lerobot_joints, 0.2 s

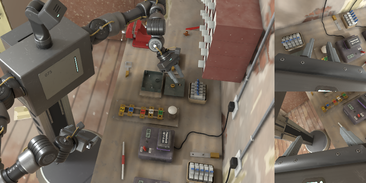R joints 75 45 -61 131 -65 26 -101, 354 -98 283, -30 69 -66, 94 32 -10, 110. L joints 49 84 -36 144 -77 -31 -36, 448 443 258, 71 4 -71, 4 -100 -3, 36. Torso joints 782. Base. Camera 974 -464 1431, -41 47 -78, 74 67 1
{"right_j1.pos": 75.4, "right_j2.pos": 44.6, "right_j3.pos": -61.0, "right_j4.pos": 130.6, "right_j5.pos": -65.3, "right_j6.pos": 25.7, "right_j7.pos": -100.9, "right_grip.pos": 100, "left_j1.pos": 48.9, "left_j2.pos": 83.5, "left_j3.pos": -36.1, "left_j4.pos": 143.7, "left_j5.pos": -77.4, "left_j6.pos": -31.2, "left_j7.pos": -36.4, "left_grip.pos": 33, "t1.pos": 782.4, "forward.pos": 0.0, "left.pos": 0.0, "turn_left.pos": 0.0}

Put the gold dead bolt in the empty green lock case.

{"right_j1.pos": 75.5, "right_j2.pos": 44.6, "right_j3.pos": -60.9, "right_j4.pos": 130.7, "right_j5.pos": -65.3, "right_j6.pos": 25.8, "right_j7.pos": -100.8, "right_grip.pos": 100, "left_j1.pos": 55.6, "left_j2.pos": 80.3, "left_j3.pos": -42.8, "left_j4.pos": 143.6, "left_j5.pos": -81.8, "left_j6.pos": -33.0, "left_j7.pos": -31.9, "left_grip.pos": 33, "t1.pos": 782.2, "forward.pos": -0.1, "left.pos": 0.0, "turn_left.pos": 0.0}
